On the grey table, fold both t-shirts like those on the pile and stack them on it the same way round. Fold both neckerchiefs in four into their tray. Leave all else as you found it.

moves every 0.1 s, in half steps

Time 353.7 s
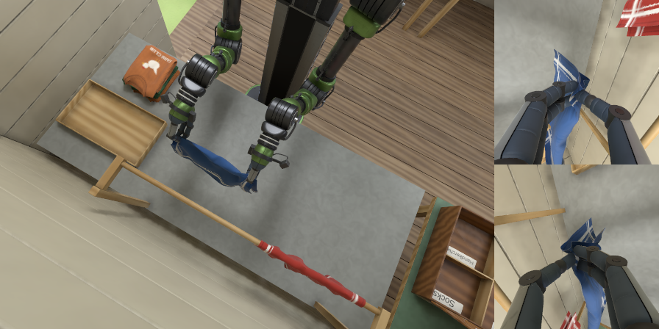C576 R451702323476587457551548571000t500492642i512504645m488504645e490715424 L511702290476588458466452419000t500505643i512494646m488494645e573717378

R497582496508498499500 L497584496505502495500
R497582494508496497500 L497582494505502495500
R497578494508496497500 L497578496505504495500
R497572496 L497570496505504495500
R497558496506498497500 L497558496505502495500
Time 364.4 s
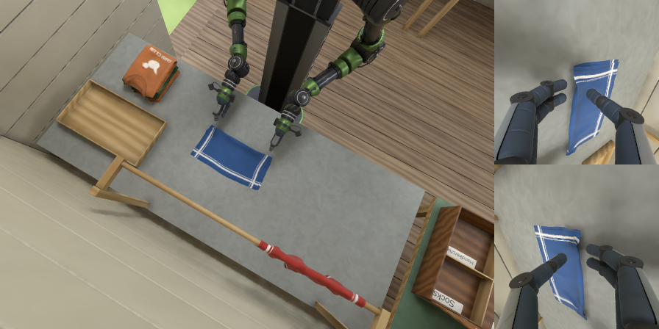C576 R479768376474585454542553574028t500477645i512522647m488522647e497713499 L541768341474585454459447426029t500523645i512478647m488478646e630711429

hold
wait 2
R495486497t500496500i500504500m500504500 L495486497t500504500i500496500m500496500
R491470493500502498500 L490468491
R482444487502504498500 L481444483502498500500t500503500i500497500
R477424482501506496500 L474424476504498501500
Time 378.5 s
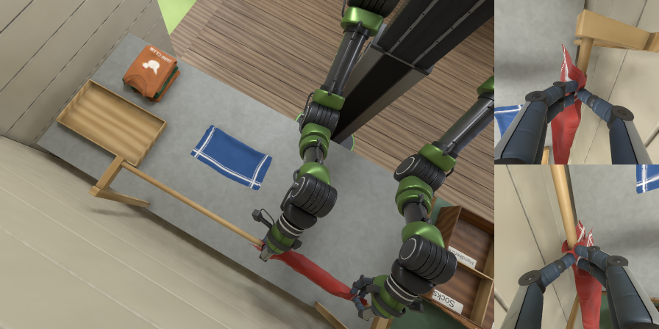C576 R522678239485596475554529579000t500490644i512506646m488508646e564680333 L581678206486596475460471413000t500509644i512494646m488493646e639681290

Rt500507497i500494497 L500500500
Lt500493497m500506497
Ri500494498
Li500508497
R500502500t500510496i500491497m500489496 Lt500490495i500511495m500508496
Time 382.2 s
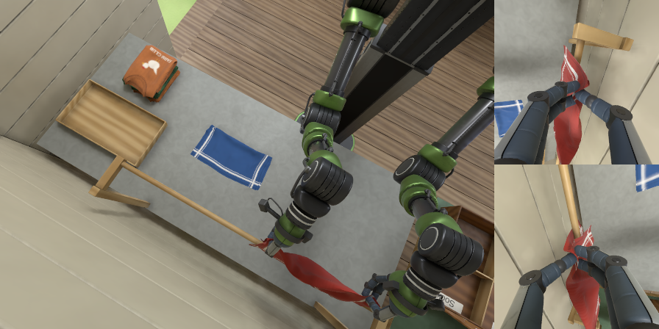C576 R524662243482593469555536576000t500491643i512505645m488505645e564678331 L583662209482593468464464414000t500507643i512496646m488496645e638679289

R515418528483506507500 L517416526486494511500
R515416530481504507500 L517416530484496511500
R518414533479504510500 L520416533482496513500m500516492
R521416537477504510500 L523418539480496514500
R524428543477504510500 L525430542480496514500
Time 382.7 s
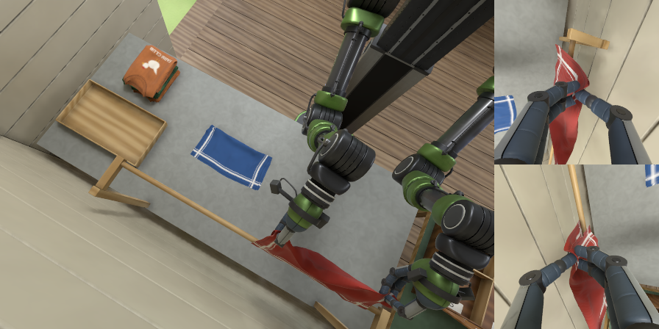C576 R527646248476587457555548568000t500491643i512505646m488505646e565677330 L586647214475587457470451418000t500507643i512496646m488496645e636678290

R526444548477504510500 L528444548480496514500
R532462557479504510500 L534462557482496513500
R536476567481504509500 L538476567484496511500
R541486574483502507500 L543486572486496511500
R541494576485502507500 L545494573486498511500
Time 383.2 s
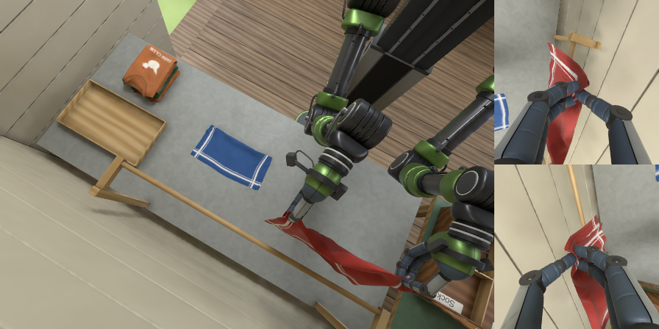C576 R533640259470579447553560560000t500491643i512505646m488505646e569683333 L592640225470579447476440424000t500507643i512496646m488496645e637684295

R538508571 L542508568
R533524563494502503500 L537524563
R530546556 L531546553
R526566548 L528564546
R521578537 L522578537
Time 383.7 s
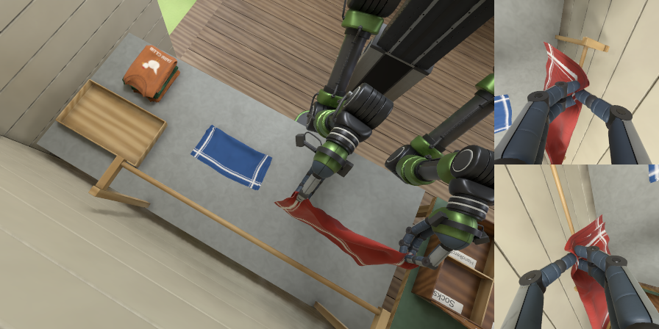C576 R539647270468577444552563557000t500491643i512505646m488505646e574694341 L599647236468576444478437426000t500507643i512496646m488496645e641694302

R515582528502500500500 L517582526502500498500
R509580517504498499500 L509582517504500497500
R504580510508498497500 L506580509505502495500
R501580504510496496500 L503580504507502493500
R498582502510498496500 L500580500507502493500
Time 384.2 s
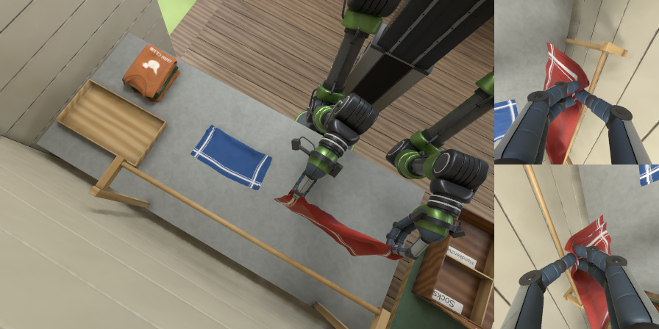C576 R540663272470579447552560560000t500491643i512505646m488505646e577704352 L600663238469579446476439425000t500507643i512496646m488496645e649704311

R500582502510496496500 L500582500509502492500
R500582502510496496500 L500582502509504492500
R500582502510496496500 L502584502
R500584502510498498500 L502584502507504495500
R500584502510498498500 L502584502507502495500
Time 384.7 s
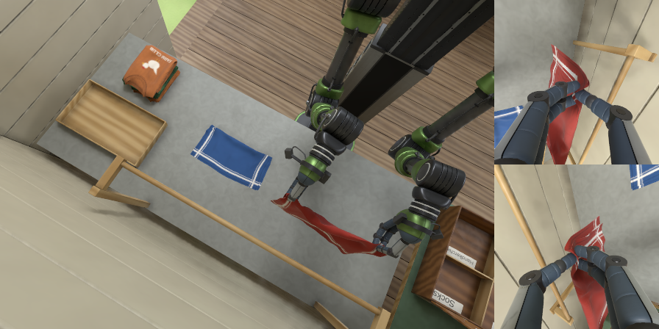C576 R540679272473583451552555565000t500491643i512505645m488505646e579710361 L600679238472583451471444422000t500507643i512496646m488496645e656710318

R502582502510498498500 L500582502507504493500
R500582502510496496500 L500582500507504493500
R500582500508496497500 L500582500507504493500
R498582498508496497500 L500580498507502495500
R497582496508498497500 L497580496507502495500
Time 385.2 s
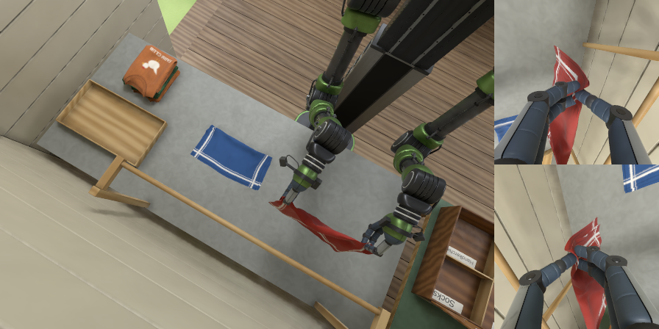C576 R539695272475586456552550569000t500491643i512505645m488505646e581714369 L600695238475586456467449420000t500507643i512496646m488496645e662714323

R497580494508498497500 L497580494507502495500
R497580492508498497500 L494580491505502495500
R494580491508498497500 L494582491505502495500i500518491
R494580489508496499500 L494582489505504495500
R494580489508496499500 L492580489505504495500
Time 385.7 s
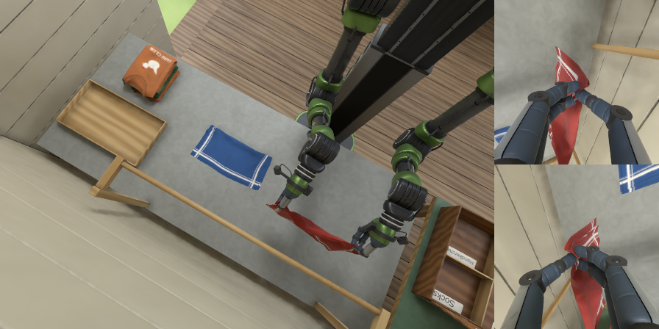C576 R539709270478589460552546572000t500491643i512505645m488505646e582716374 L599709236477588459465454419000t500507643i512497646m488496645e665716327

R494580487508496499500 L492580487507504495500i500518490
R494576487506498497500 L492576487
R492570487506498497500 L494568487506502497500
R494556491 L494556489504502497500
R495544493504498499500 L497542492504502497500
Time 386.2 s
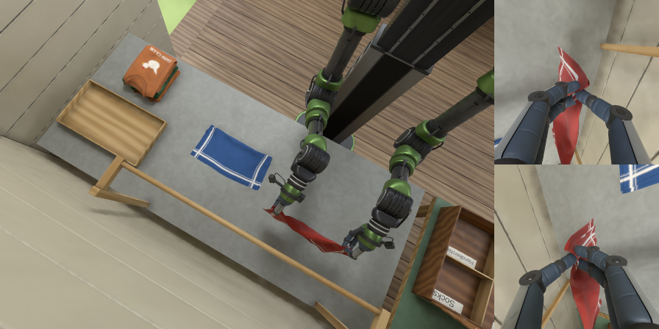C576 R537724267480591464551542575000t500491643i512505645m488505646e582717376 L597725233479591464462458418000t500507643i512497646m488496645e667717328

L497526496
hold
hold
R500500502
hold
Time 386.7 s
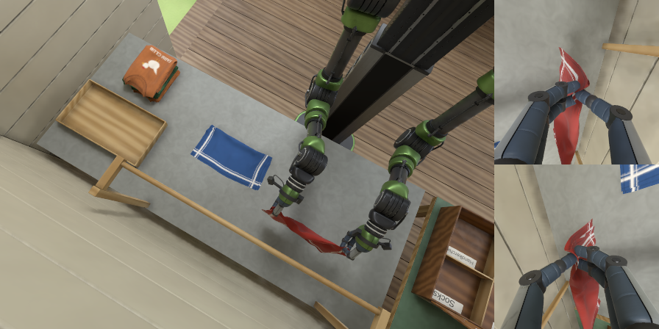C576 R537727267480591464551541576000t500491643i512505645m488505646e582717376 L597727233479591465461459417000t500507643i512497646m488496645e667717328

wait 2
R497506496 L499506496
R494514489502500500500 L496514489
R487526482 L492526479502500498500
R484536476502500498500 L490536475
R484546476504498497500 L490544475502500498500
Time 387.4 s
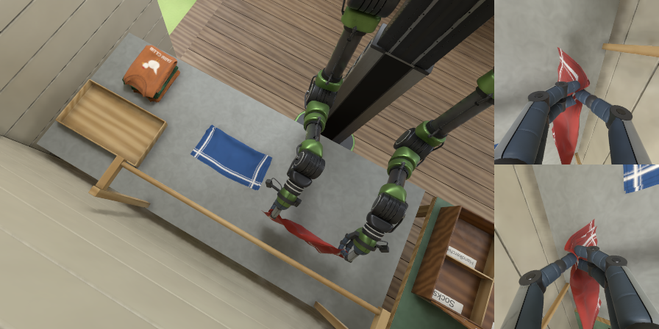C576 R535730265480592465551540576000t500491643i512505645m488505646e581716375 L596730230480592465461460417000t500507643i512497646m488496645e666716326

R484550480 L492550479502500498500
R488550488504498499500 L495552485502502498500
R493552495 L498552490502502498500
R498552502 L504550499
R504552511498498502500 L509550507498502498500
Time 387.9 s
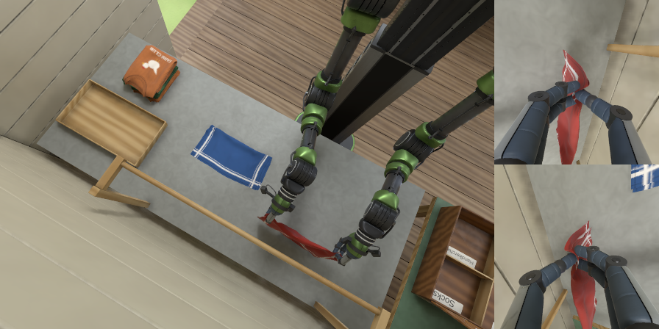C576 R533740262481593467550538578000t500491643i512505645m488505646e580716373 L595740227481592467459462417000t500507643i512497646m488496645e666716325

R510550525496496503500 L518548521496502501500
R516544536495496505500 L524546532494502501500
R522538545493496505500 L527538542492502503500
R526530548493498505500 L528532548490502504500
R529526552493498505500 L531526550490502504500
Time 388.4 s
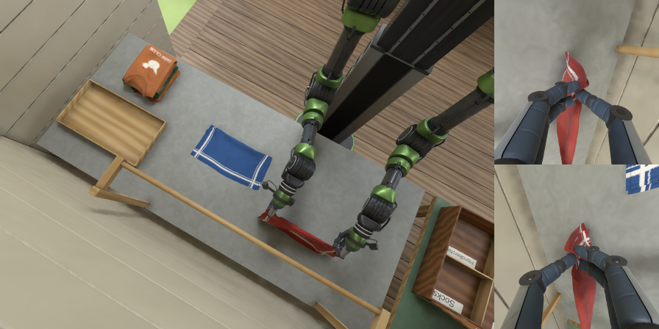C576 R535749268480591464548541578000t500491643i512505645m488505646e583719382 L599749232480591464459458419000t500507643i512497646m488496645e672719333

R529522554491498506500 L531522552490502504500
R530522556491498506500 L531522553490502504500
R530520556491498506500 L532522555490502504500
R529522554491498506500 L529522554490502504500
R529524554491498506500 L529524554491502506500
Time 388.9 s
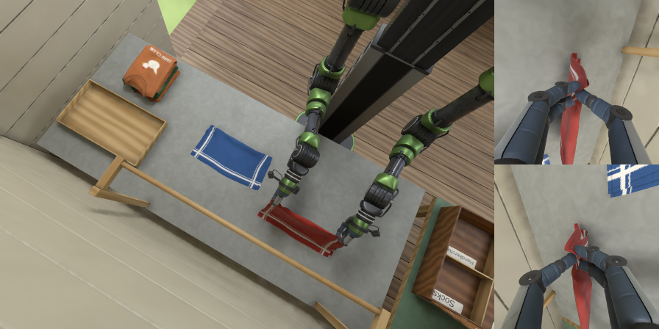C576 R541753278477588458545547576000t500491643i512505645m488505646e588722396 L604754242477588458459452422000t500507643i512497646m488496645e681722344

R529526552491498506500 L529526552491502506500
R529528552493498507500 L529528550491502506500
R529530550493498507500 L529530550490502504500
R529532550493498505500 L529530550490502504500
R528532548491500506500 L529532550490502504500
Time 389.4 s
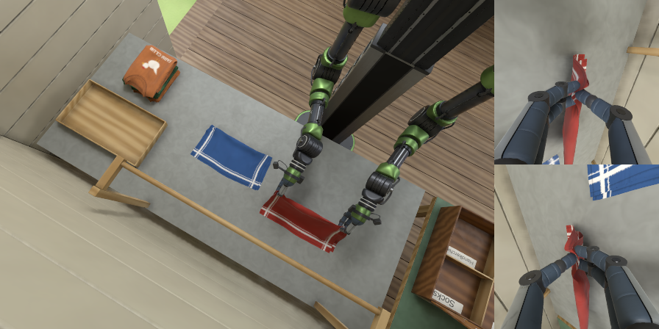C576 R546759287474585454542553573000t500491643i512505645m488505646e592722409 L609759251474584453459446426000t500507643i512497646m488496645e690722354

R528532548491500506500t500519490 L526532548490502504500
R528532548491500506500 L526534548490502504500
R528534548491498506500 L526534548491500506500
R526536548491500506500 L526536548491500506500
R526538548491500506500 L526536546491500506500
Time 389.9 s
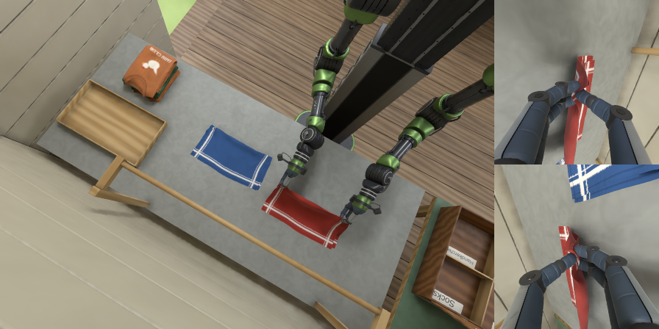C576 R551765295471581449540558570000t500491643i512505645m488505646e595721420 L614765259472581449460441429000t500507643i512497646m488496645e698721362

R526538546491500506500 L526538546491500506500
R528536544491500506500 L526538546491500506500
R528538546491500506500 L526538546491500506500
R528536546491500506500 L526538546489500506500
R526536546489500506500m500483491 L526536546489502506500
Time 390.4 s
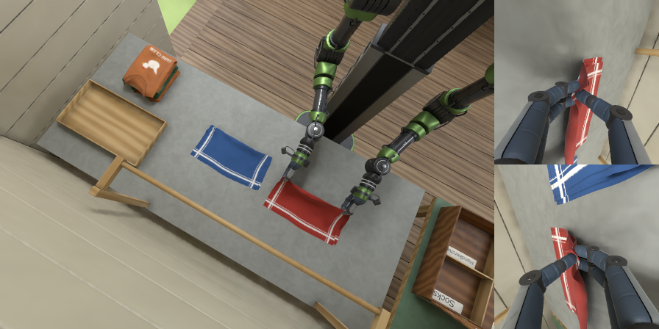C576 R556772304468577444538564566000t500491643i512505645m488505646e596719429 L619773268469576443463435433000t500507643i512497646m488496645e705719367

R526536546490498504500 L524536547491502506500
R525534542490498504500 L522532543491502506500
R523530539490498504500 L521530539493500505500
R520524531 L518524533492500503500
R514520524494500503500 L515520526494500503500
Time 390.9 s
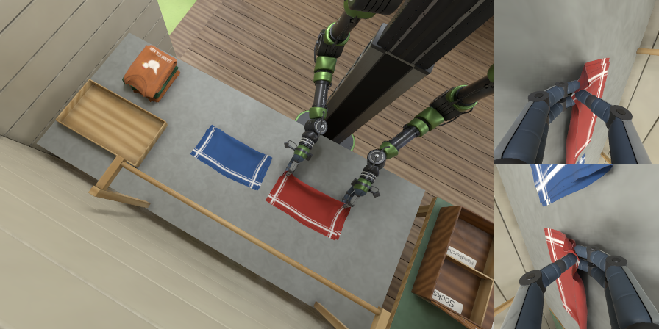C576 R560779312466572440536569563000t500491643i512505645m488505646e595717436 L624779276466572439465430437000t500507643i512497646m488496645e711717370

R511512514 L509512517
hold
hold
hold
R500500502
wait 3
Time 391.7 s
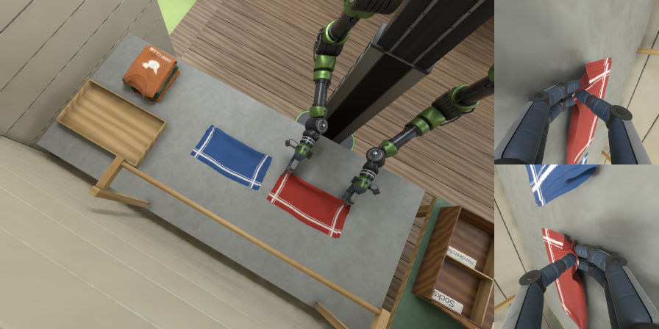C576 R562781314466571439535570562000t500491643i512505645m488505646e594717437 L625781278466571438465429439000t500507643i512497646m488496645e713717370

R500500500 L500500500
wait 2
R500500500 L500500500
Rm500484491 Lt500482490
Rt500511494i500491495m500491495 Lt500490494i500509494m500508495
Rt500497500i500506499m500505499 L500498502502500500500t500504500i500494499m500494500
R498498502t500487503i500516501m500515501 L502498502t500515503i500486500m500485501
R499498504502500500500t500484503i500517501m500517501 L503496504t500518503i500481501m500482501
R499496506 L503496504504500499500m500486501
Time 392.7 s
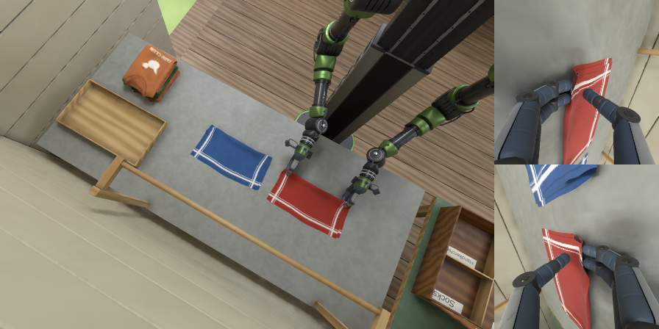C576 R561781314466571439535570562023t500479645i512519646m488519646e594717437 L625781278466571439465430438022t500521645i512482646m488482646e713717370

R501496506504500499500t500495501i500505501 L503496504t500505501i500492501m500494501
R501496506t500499500m500502500 L503496504504502497500i500498500
L505496503
R501498504502500500500
R501498504 L503496504502500500500
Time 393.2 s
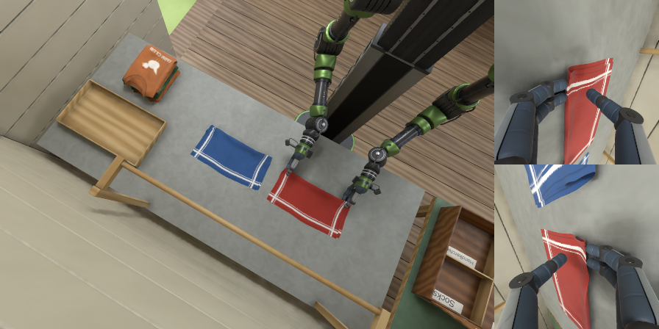C576 R561780315466573440536569563029t500477645i512522647m488522646e595717438 L625780279466573440464431437028t500523646i512478646m488478647e713717371

hold
L500498502
hold
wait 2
R503500506502500498500 L503500506502500500500
R506500511505500495500 L506500511506500497500
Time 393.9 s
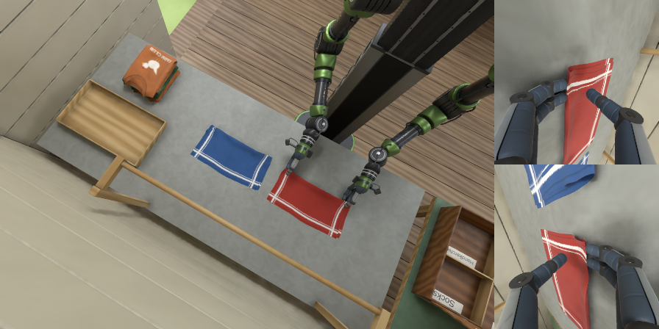C576 R561780315466573441536568564029t500477645i512522647m488522646e595717438 L626780279466573441464432436028t500523646i512478646m488478647e713716371

R509500519509500492500 L511500518509500494500
R512498524513500492500 L516500524513500492500
R517498530515500491500 L519500529515500491500
R520496533517500491500 L520498533517500491500
R522492537515500491500 L521492537515500491500
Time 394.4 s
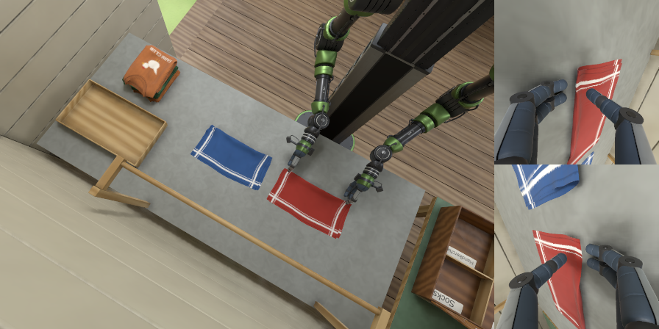C576 R564780320470579447539561569029t500477645i512522647m488522646e595715442 L628780283470579447461439431028t500523646i512478646m488478647e717715373

R522488537511500494500 L521488537511500494500
R518482531509500494500 L518482531509500494500
R512478522 L512476522
R506470513506500497500 L508470513506500497500
R503466508506500497500 L503464506
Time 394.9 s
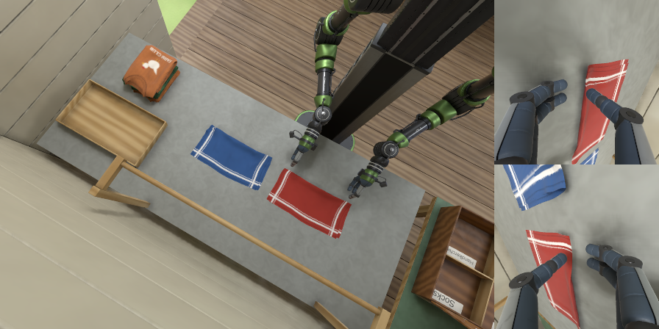C576 R567777325473583452541556572029t500477645i512522647m488522646e593713447 L631777289473583452459445427028t500523646i512478646m488478647e722713374

R502460502 L502460502504500497500
R500458500504500497500 L500458502504500497500
R500462500 L500462502
R500468502 L500470502
L500480500
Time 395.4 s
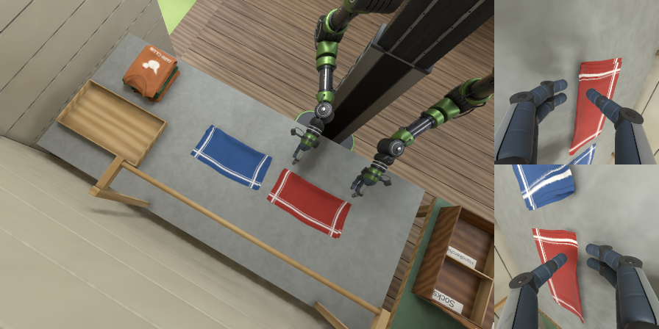C576 R567770326474585454542553573029t500477645i512522647m488522646e594712448 L632770289474585454458447426028t500523646i512478646m488478647e723712375

hold
R500496500
hold
hold
hold
R502500498499502494500t500499500i500501499m500501500 L498500500505498503500t500501500i500499500m500499500
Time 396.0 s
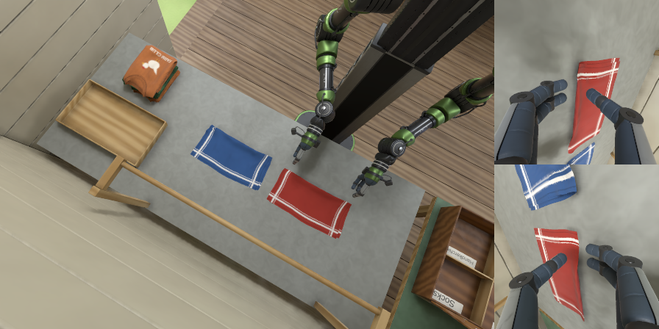C576 R567768326474585454542553573029t500477645i512522647m488522646e594712449 L632768289474585454458447426028t500523646i512478646m488478647e723712376

R503500495496506489500 L496500499508494509500
R507502493492510479500i500501500 L489500498515488516500
R509502490489516473500 L485500496518484523500
R510502486486520466500 L481500495523480529500
R511502484485522462500 L479500494526476532500
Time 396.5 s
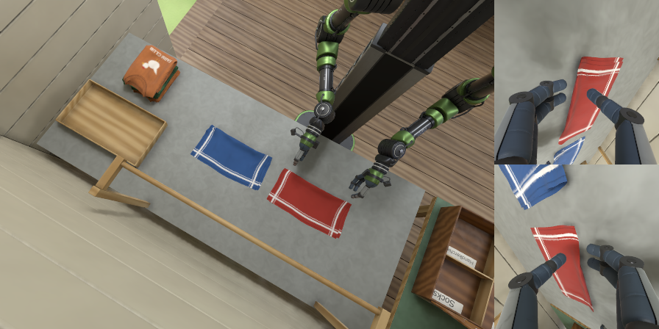C576 R569769324483585451556550566030t500476645i512523647m488523646e594713448 L629768289467586460472451418030t500524646i512477646m488477647e721713376

R511502482485524458500 L476500492528474534500
R511502480484524456500 L476502490530474533500
R511500480482524456500 L474502490530474535500
R509500480482524456500 L474502490530474535500
R509498480482526456500 L474502488528474536500
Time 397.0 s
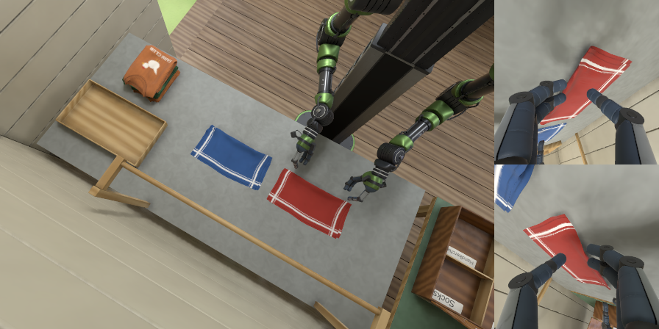C576 R571769320499582443578537551030t500476645i512523647m488523646e596714445 L624769287453583470497465407030t500524646i512477646m488477647e716715375

R508496478483526458500 L471500487528472534500
R508492476483526458500 L471502487528472534500
R508490474483526458500 L469502485528470534500
R505488473485526458500 L469502483528472534500
R505486473484526456500 L469502483528470534500
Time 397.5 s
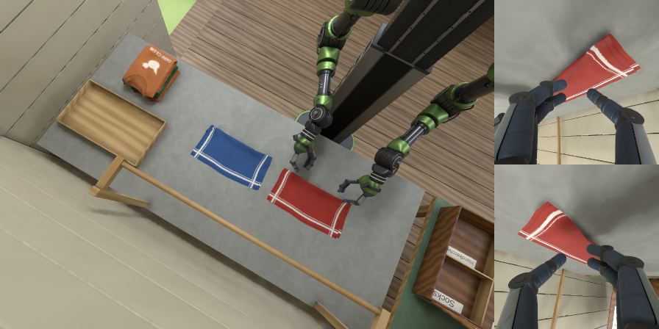C576 R573767315510574433593517533030t500476645i512523647m488523646e597715442 L618769284440576475521484403030t500524646i512477646m488477647e711717373

R504484473485526458500 L468500481526472534500
R502484475483528458500 L470502481528470534500
R500484476483528458500 L472498478526470534500
R498484476483528458500 L474496476528468534500
R498482474485528458500 L474492476526468532500
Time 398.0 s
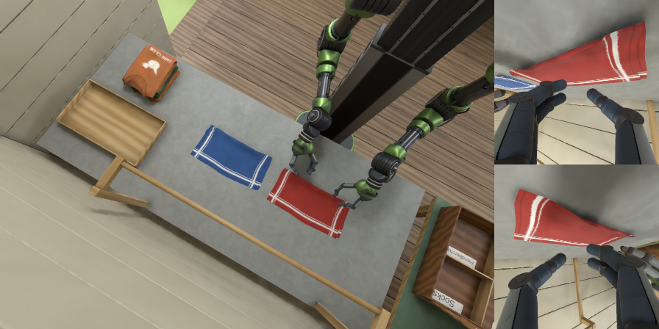C576 R573764310516562423599492515030t500476645i512523647m488523646e598716439 L612769280429566474541509409030t500524646i512477646m488477647e707718370

R496482474485530458500 L473488474526468532500
R495482472485530460500 L473486472526468532500
R494482475485530460500 L475484470528468532500
R492482475485530460500 L477484470528468532500
R490482477485530458500 L479486469528468532500
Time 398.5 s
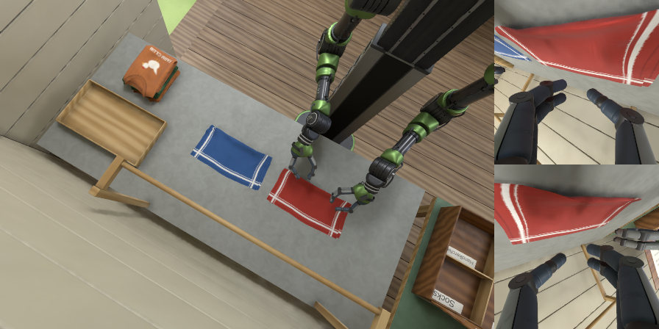C576 R572761304515550414594466497030t500476645i512523647m488523646e598717436 L607766274422555469554534423030t500524646i512477646m488477647e702720366

R488482478485530460500 L480486469526468532500
R486482478487530460500 L482486469525466530500
R486482478487530460500 L482486467525466530500
R484482478487532460500 L484486464527466530500
R484484480487532460500 L484488464527466530500
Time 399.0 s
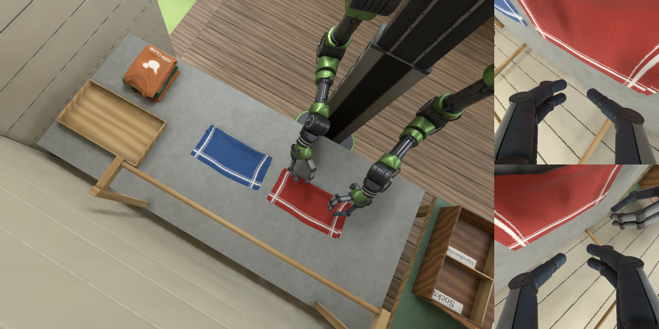C576 R569757300509538408579442484030t500476645i512523647m488523646e597718432 L603763268420544460560558444030t500524646i512477646m488477647e698721362

R482486481487532460500 L486490464527466530500
R483488483487532460500 L486492466527464528500
R483490483487532462500 L486494468527464528500
R483490483489532461500 L488494467527464526500
R483492485489532461500 L490496467527464526500
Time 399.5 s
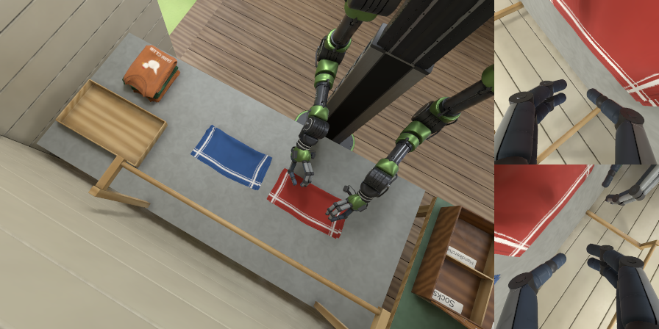C576 R565755296498529404557422474030t500476645i512523647m488523646e597719429 L600762261423538449557577470030t500524646i512477646m488477647e693722357

R481492485491532461500 L492496465527464526500
R480494487491534461500 L492496465527464526500
R480494487491534461500 L494496465527464526500
R480496491491534461500 L496498466529462526500
R483496493491534461500 L497498468528462524500
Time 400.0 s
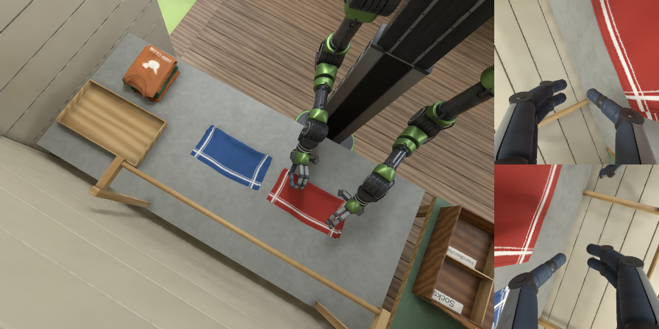C576 R561754293483526405528409470030t500476645i512523647m488523646e596720425 L599762253431535437547589498030t500524646i512477646m488477647e688722353

R483498493492532463500 L497498472528464522500
R489498496495524472500 L499498480519474517500
R493498497 L500498490512484510500
hold
R500498502
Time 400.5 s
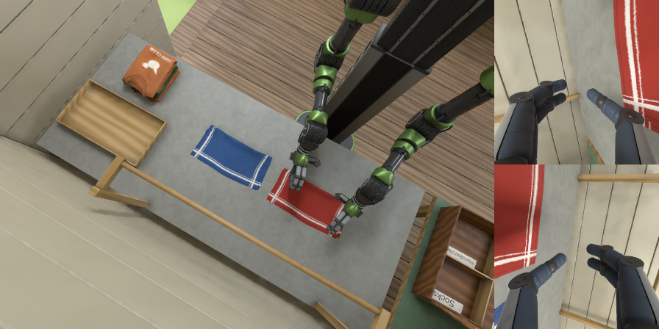C576 R559754292475527407510405470030t500476645i512523647m488523646e596721422 L599762250437537432538592514030t500524646i512477646m488477647e686722349

hold
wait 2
R496500499498510488500 L501502492509490507500
R489502496496520476500 L499504484516478511500
R485504494494530466500 L500506476525468518500
R485506494496534462500 L500506474528464520500
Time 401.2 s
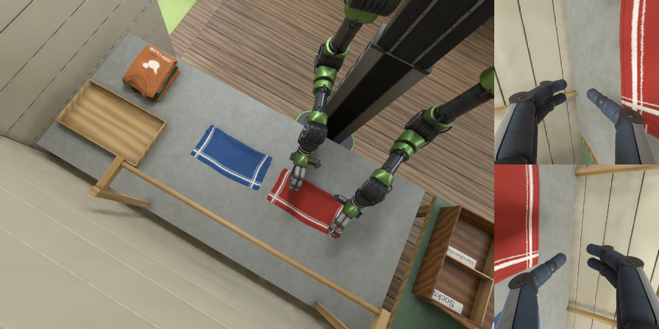C576 R557754292471528409499404471030t500476645i512523647m488523646e595721421 L599762248441538429532592523030t500524646i512477646m488477647e684722348

R485508496496534462500 L500506476530462521500
R490508500496534462500 L501508480530462519500
R492510503498534462500 L501508482530460519500
R494510503500536462500 L499508484531460517500
R496510503501536461500 L500510486531460517500
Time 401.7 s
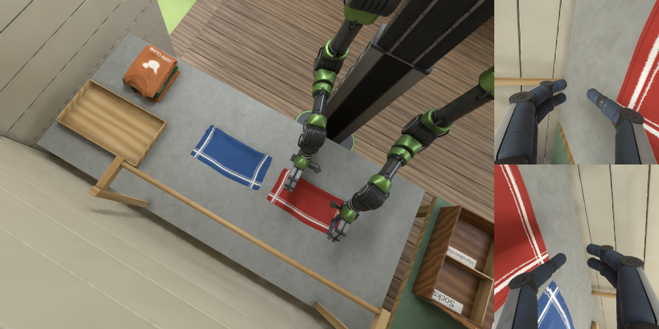C576 R555756291458535416469408477030t500476645i512523647m488523646e594722418 L599764243455546424511588547030t500524646i512477646m488477647e680722343

R496512503501536459500 L500510486533462515500
R498514502501534461500 L500514488533462515500
R498514502501534461500 L500512490533462515500
R500514502501534461500 L499512494533462515500
R503516504503534461500 L499510496533462515500
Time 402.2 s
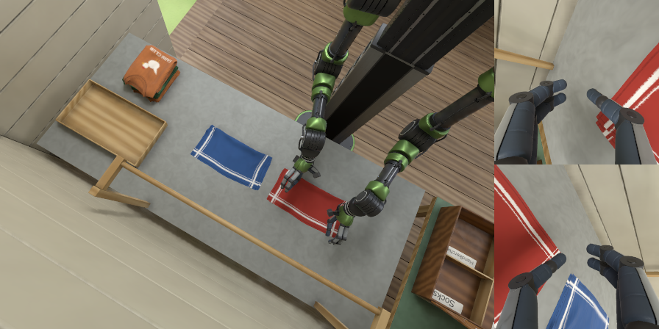C576 R554759292451548428442420486030t500476645i512523647m488523646e593722413 L599767241469559425488576564030t500524646i512477646m488477647e675720337

R507516505505534461500 L498510500535462512500
R509516507507534460500 L496510503534462510500
R514516508508534462500 L497512507534462510500
R518514509508534462500 L495510507534462510500
R520512509508534462500 L496508511536462510500
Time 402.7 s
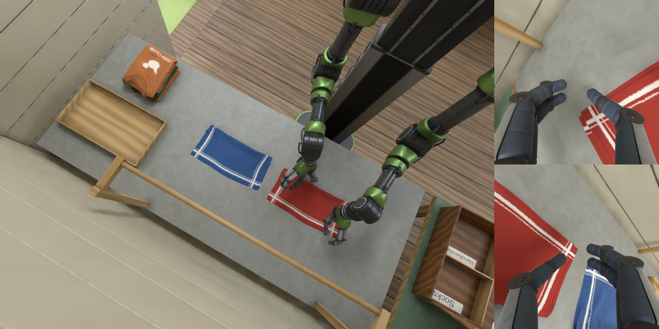C576 R556763293450564441422438499030t500476645i512523647m488523646e592722409 L599770241482573434465558573030t500524646i512477646m488477647e671719332

R522512510510534462500 L494504511536462510500
R524512510512534461500 L494500513538464508500
R526510510512534461500 L494498513538464506500
R528508511514532461500 L493496517539464503500
R533506513514532461500 L491496520539464503500
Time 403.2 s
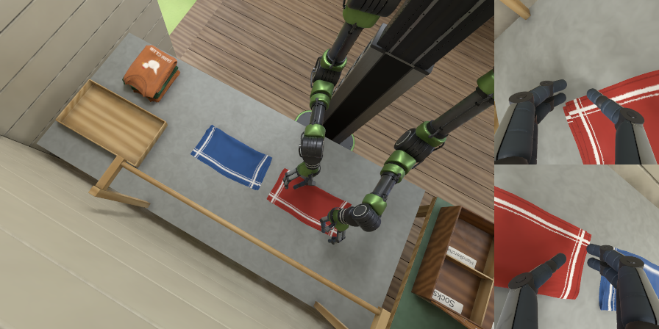C576 R560766295457580457410459515030t500476645i512523647m488523646e591722405 L598771244492586450444537574030t500524646i512477646m488477647e666716326

R535504512516532461500 L490496524539464503500
R539502512516532461500 L490494526539466503500
R539500516518530460500 L491490528539466503500
R541496517518530462500 L491484530541468501500
R542490521520528462500 L491478532542468499500
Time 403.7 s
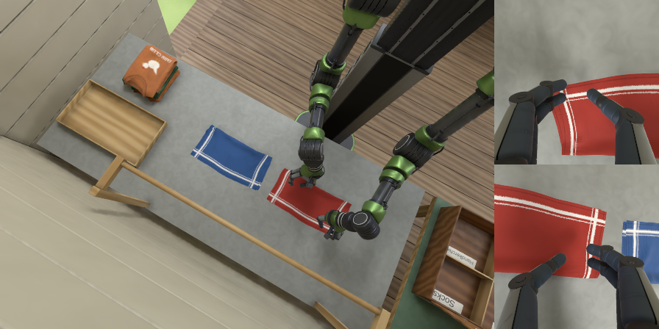C576 R567767298472592474407480531030t500476645i512523647m488523646e590722400 L596770249500596474427518566030t500524646i512477646m488477647e663713320

R544486523522528462500 L491472532542468499500
R546486519522528462500 L489470532542468499500
R548488510522528464500 L483472531540470497500
R554498495517522471500 L469486534532478499500
R561510479513514480500 L453502532522484498500
